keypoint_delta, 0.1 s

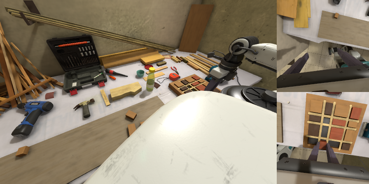R 398 385 373, 0 100 0, 89 0 46, 29. L -415 236 -145, 0 100 1, 68 0 73, 128. Base. Camera 461, 0 71 70, 100 0 0

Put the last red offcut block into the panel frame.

R499505501525500512475500486 B500500500
